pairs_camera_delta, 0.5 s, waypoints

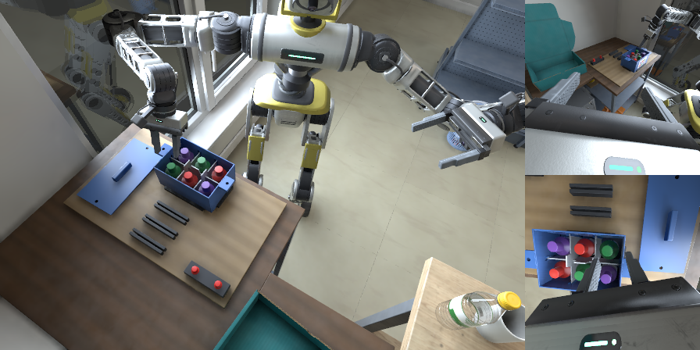R -265 -67 849, -12 77 63, -97 -22 8, 44. L 372 -69 678, -94 31 12, -16 -74 66, 110. Base. Camera 837, 5 -53 -85

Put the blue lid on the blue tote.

R: position x=-136 y=+6 z=+2 rotation rx=+0.2 ry=+7.1 rz=+11.7 | base forward=+0 left=+0 turn_left=+0.0
